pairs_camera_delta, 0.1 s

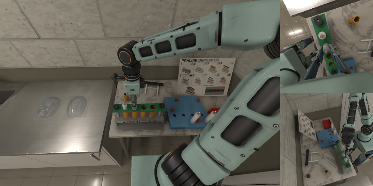R -30 56 551, 1 68 74, -3 -73 68, 25. Base. Camera 647, 0 -68 -74

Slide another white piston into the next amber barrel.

position x=+0 y=+6 z=+6 rotation rx=+0.1 ry=-0.1 rz=+0.1 grip=-8
